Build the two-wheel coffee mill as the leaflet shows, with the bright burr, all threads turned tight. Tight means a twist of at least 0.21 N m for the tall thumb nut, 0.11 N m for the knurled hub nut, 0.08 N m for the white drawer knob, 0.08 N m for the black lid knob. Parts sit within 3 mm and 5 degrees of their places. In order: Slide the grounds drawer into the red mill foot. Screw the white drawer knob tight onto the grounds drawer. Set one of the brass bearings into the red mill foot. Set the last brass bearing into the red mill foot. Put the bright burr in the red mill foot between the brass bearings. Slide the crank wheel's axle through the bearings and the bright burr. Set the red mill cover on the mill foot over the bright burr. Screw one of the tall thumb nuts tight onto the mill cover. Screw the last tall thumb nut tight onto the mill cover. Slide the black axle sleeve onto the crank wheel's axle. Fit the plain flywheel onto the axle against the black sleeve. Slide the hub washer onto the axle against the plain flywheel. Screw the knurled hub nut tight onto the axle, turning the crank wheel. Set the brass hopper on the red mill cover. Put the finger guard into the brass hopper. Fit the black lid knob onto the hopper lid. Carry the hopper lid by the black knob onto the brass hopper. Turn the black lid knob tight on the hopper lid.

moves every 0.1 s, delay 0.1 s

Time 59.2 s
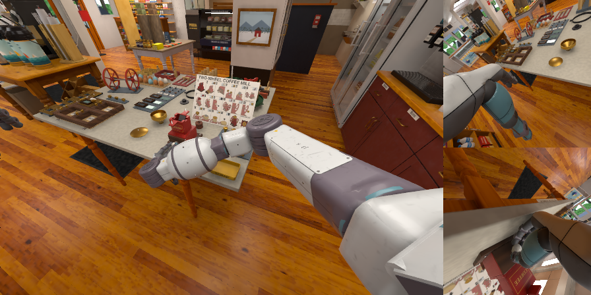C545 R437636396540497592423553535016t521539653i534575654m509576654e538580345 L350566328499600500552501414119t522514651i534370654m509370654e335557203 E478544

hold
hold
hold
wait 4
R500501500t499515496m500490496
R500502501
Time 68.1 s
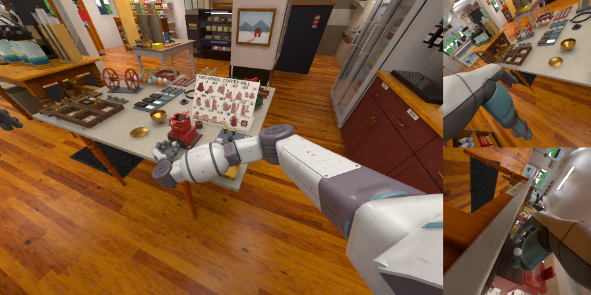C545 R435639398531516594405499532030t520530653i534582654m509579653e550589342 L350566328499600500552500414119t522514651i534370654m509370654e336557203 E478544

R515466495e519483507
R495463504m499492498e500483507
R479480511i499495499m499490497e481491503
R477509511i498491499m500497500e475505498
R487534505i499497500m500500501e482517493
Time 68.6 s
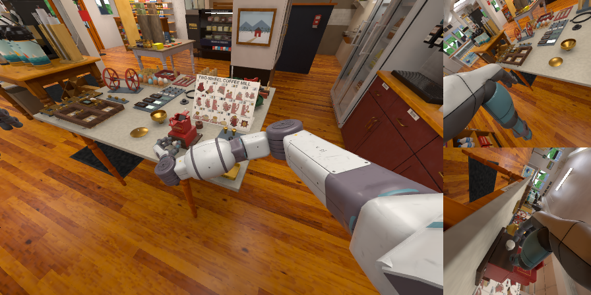C545 R437630397531516594405499531031t522533653i534585655m509583654e553584344 L350566328499600500552501414119t522514651i534370654m509370654e335557203 E478544

R507537496i499500500e501518493
R524520491i500501500m500501500e520509497
R524490492e525494503
R514467495e518483507
R495463504m499491498
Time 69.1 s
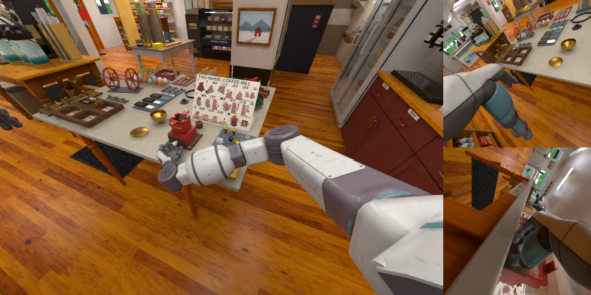C545 R440637395530516594405499531035t522533653i534583655m510592657e556586343 L350566328499600500552500414119t522514651i534370654m509370654e335557202 E478544

R479479510m499489497
R477508511i498491499m500497499
R486535505i499497500m500501500e481517493
R507537496i500499500e501516493
R524521490i500501500e520507497
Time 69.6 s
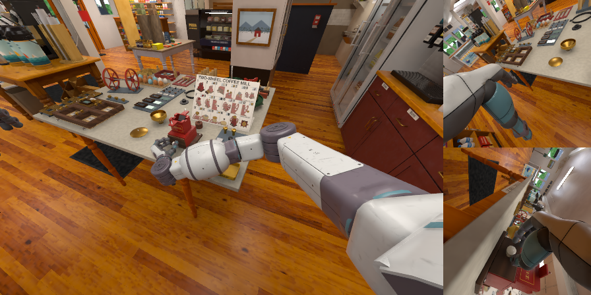C545 R434636398532516594405499532034t513528653i533582655m509583654e550589342 L350566328499600500552501414119t522514651i534370654m509370654e335557203 E478544

R524492492t506504500e526494503
R514467496t501501500e518483507
R499468503m499491498
R488490506m499488497
R487501506498498488500i497493499m500492498
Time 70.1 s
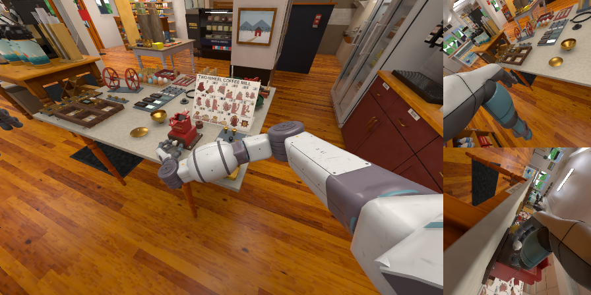C545 R440632396531517594405500531033t522533653i535589656m509585655e555585343 L350566328499600500552500414119t522514651i534370654m509370654e336557202 E478544

R493507502492495471500i499494499m500499500e483474510
R497501502490498471500i500498499m500502500
R497503501492505483500i500499500m500502501
R497506501495511494500
R497503502497512498500i500501500
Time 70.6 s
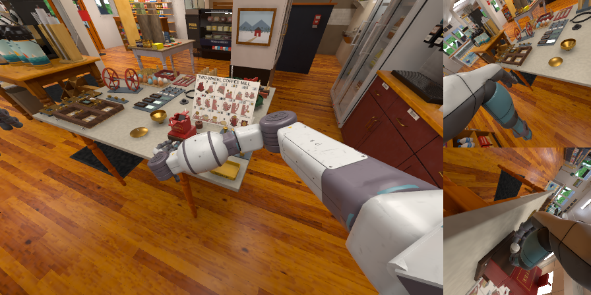C545 R437634397537516591411533530029t522533653i534582654m509583654e545578346 L350566328499600500552500414119t522514651i534370654m509370654e335557203 E478544

R498503501498509499500
hold
hold
hold
hold
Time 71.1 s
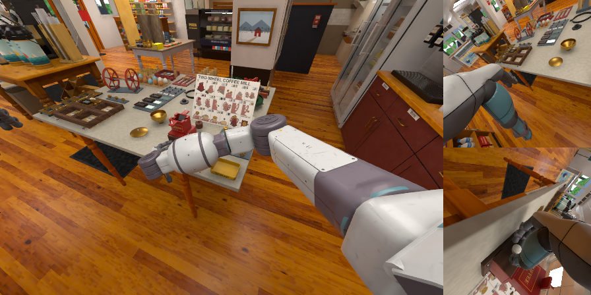C545 R437635397546518587415535538030t522533653i534583654m509583655e541580345 L350566328499600500552501414119t522514651i534370654m509370654e335557203 E478544

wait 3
Rt500501500m500498500
Rt500504500i500496500m500495500
Rt500508500i500493500m500492500
Rt499510500i500490500m500494500
Rt500499500i500496500m500494500
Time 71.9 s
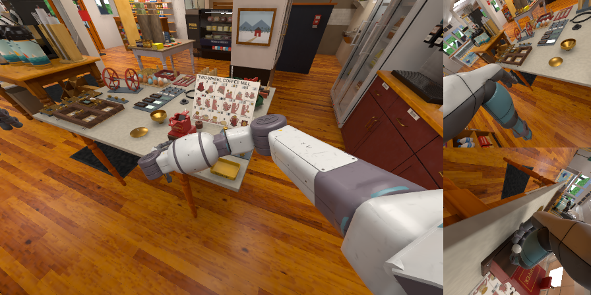C545 R437635398546518587414535538023t522536653i534580654m509578655e541580345 L350566328499600500552501414119t522514651i534370654m509370654e335557203 E478544

Rt500501499i499500500m500498499
Rt501512496i499496498m499493497
Rt502525492i499491497m499490495
Rt503527491i499489496m499488494
hold
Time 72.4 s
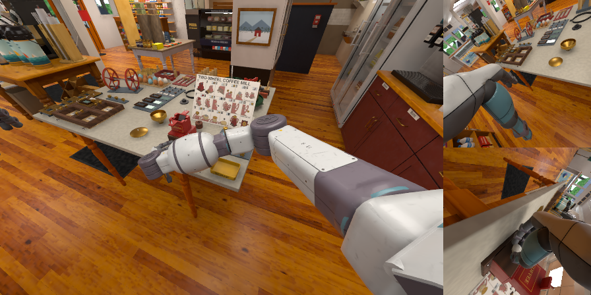C545 R437635398546518587415535538017t521538653i534576654m509576655e541580345 L350566328499600500552500414119t522514651i534370654m509370654e335557203 E478544

R500500500t503526491i498489496m499487494
Rt503528490i498488496m499486494
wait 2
R500500501502500505500
R501500502504500510500
R502500501505500512500e509506499
R502499501505500512500
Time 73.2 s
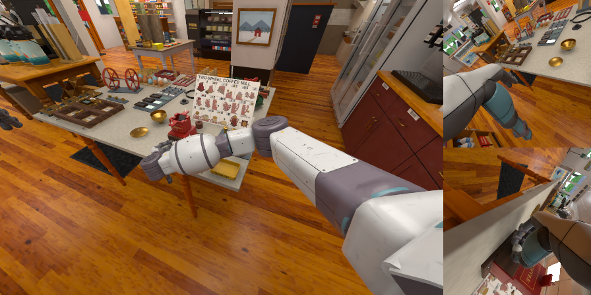C545 R437635398544519588412525540015t520540652i534575654m508576655e543582344 L350566328499600500552500414119t522514651i534370654m509370654e335557203 E478544

R501499501505500512500
R500500500505500512500
R500500500504500510500
R500500501503500507500
R500500501502500505500t508527490i497489496m500484493
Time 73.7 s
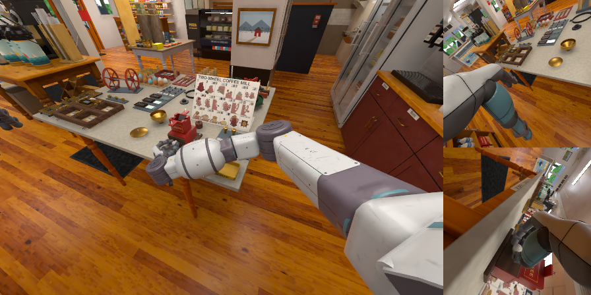C545 R437635398541520589409506541015t518540652i534574654m508577655e546585343 L350566328499600500552501414119t522514651i534370654m509370654e335557203 E478544

R500500500500500500500
Rt509528491m499484493
hold
hold
Rt510528490
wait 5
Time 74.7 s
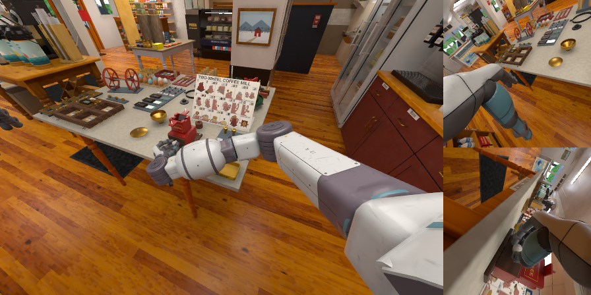C545 R437635398541520589409507541015t518540653i534575654m509577655e546585343 L350566328499600500552501414119t522514651i534370654m509370654e335557203 E478544

R499500500501500503500t511528490
R499500500502500505500
R500500500502500504500
hold
hold
R499500500t513528490i497488496m499483492
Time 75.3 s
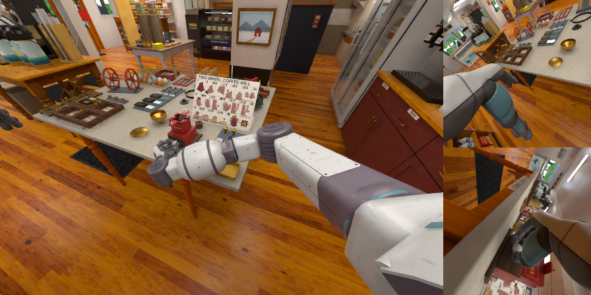C545 R437635398541520589409503541015t518540653i534575654m509577655e547586343 L350566328499600500552501414119t522514651i534370654m509370654e335557203 E478544

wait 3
R499500500501501502500t511521493i498491496m499487494
Rt504507498i499497499m500496498
Rt500499500i500501500m500501500
R500500500
Rt501500500i500501500m500501500
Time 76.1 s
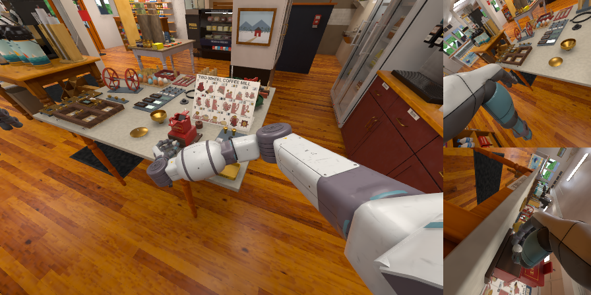C545 R437635398541520589409501542019t517538653i534576654m509578655e546587342 L350566328499600500552501414119t522514651i534370654m509370654e335557203 E478544

Rt501500500i500501500m500501500
R500499500500500500500t501498500i500503500m500503500
Rt502494500i500508500m500507499
Rt503493500i500509500
Rt503495500i500506500m500504499
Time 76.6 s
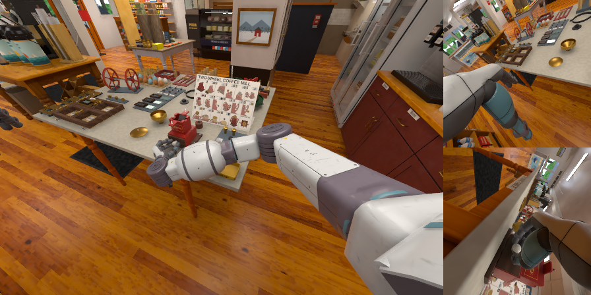C545 R437635398541520589409501542031t519533653i534584654m509585654e547587342 L350566328499600500552501414119t522514651i534370654m509370654e335557203 E478544

Ri500501500
Rm500499500
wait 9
R497500493
R496499486t501499500i500501500m500502500
R499494477498500501500e500500500
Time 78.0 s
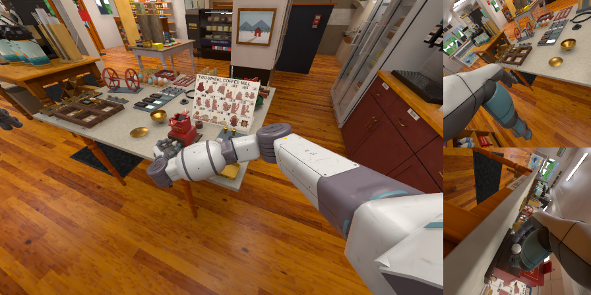C545 R436635396541520589409501542033t521531653i534585654m509585654e546588342 L350566328499600500552501414119t522514651i534370654m509370654e335557203 E478544

R508485474495501503500e510496503
R526471477490503507500i500501500e531489506
R544460484487504509500e550485507
R555452489485505511500e561480505
R557454489484505511500e562480502
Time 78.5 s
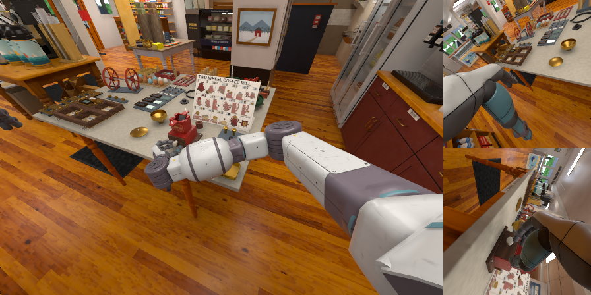C545 R447624385541536584410498544036t522530653i534586654m509587654e563582344 L350566328500600500552501414119t522514651i534370654m509370654e336557203 E478544

R556453489484506511500e561478499
R556454489484506510500e560478496
R556453489484506510500e560476492
R556455490484506510500e561474489
R556462495484505511500
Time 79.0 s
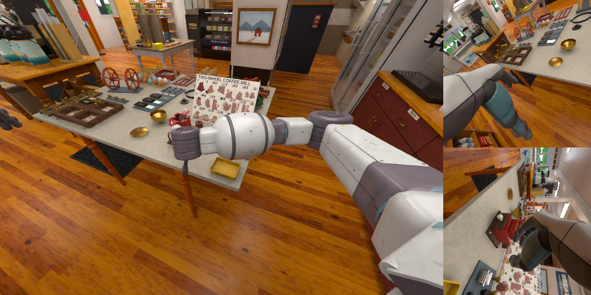C545 R475602378537564567415494552036t522530653i534586654m509587654e594571341 L350566328500600500552500414119t522514651i534370654m509370654e336557203 E478544

R556473501483505511500
R555489511483505510500
R554503519483506510500
R553518528483506511500e557489465
R553527534484505511500e553489464
